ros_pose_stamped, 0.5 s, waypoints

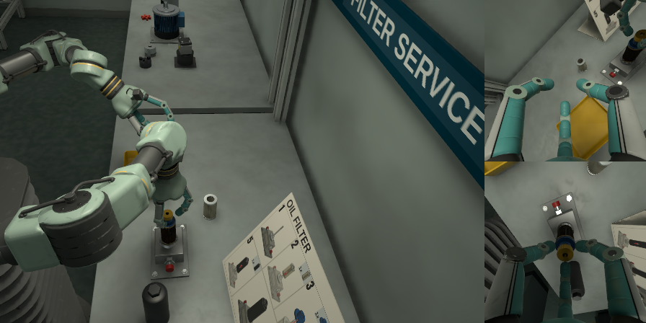R 524 10 167, -1 0 -100, 61 -80 0, 38, tips 0 -26 146, 24 13 146, -24 14 147. L 524 229 255, 71 -29 -64, -37 -93 0, 41, tips 0 29 146, 25 -15 146, -25 -15 146. Base. Camera 521 -607 931, 20 70 -68, 98 -19 10
right_pose: {position: {x: 0.5235, y: 0.0095, z: 0.1666}, orientation: {x: -0.948, y: -0.319, z: 0.003, w: 0.001}}
right_gripper: {position: 0.0380}
right_thumb: {thumb_x: 0.0000, thumb_y: -0.0265, thumb_z: 0.1465}
right_index: {index_x: 0.0236, index_y: 0.0134, index_z: 0.1461}
right_middle: {middle_x: -0.0237, middle_y: 0.0138, middle_z: 0.1468}
left_pose: {position: {x: 0.5235, y: 0.2292, z: 0.2551}, orientation: {x: 0.890, y: -0.171, z: 0.414, w: 0.081}}
left_gripper: {position: 0.0415}
left_thumb: {thumb_x: 0.0000, thumb_y: 0.0287, thumb_z: 0.1463}
left_index: {index_x: 0.0247, index_y: -0.0146, index_z: 0.1465}
left_middle: {middle_x: -0.0247, middle_y: -0.0146, middle_z: 0.1465}
base: {forward: 0.0000, left: 0.0000, turn_left: 0.000}

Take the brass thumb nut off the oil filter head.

right_pose: {position: {x: 0.5238, y: 0.0092, z: 0.1659}, orientation: {x: -0.962, y: 0.272, z: 0.005, w: -0.003}}
right_gripper: {position: 0.0377}
right_thumb: {thumb_x: 0.0000, thumb_y: -0.0267, thumb_z: 0.1465}
right_index: {index_x: 0.0237, index_y: 0.0134, index_z: 0.1461}
right_middle: {middle_x: -0.0232, middle_y: 0.0134, middle_z: 0.1459}
left_pose: {position: {x: 0.5236, y: 0.2291, z: 0.2552}, orientation: {x: 0.891, y: -0.171, z: 0.414, w: 0.080}}
left_gripper: {position: 0.0416}
left_index: {index_x: 0.0250, index_y: -0.0149, index_z: 0.1466}
left_middle: {middle_x: -0.0250, middle_y: -0.0149, middle_z: 0.1466}
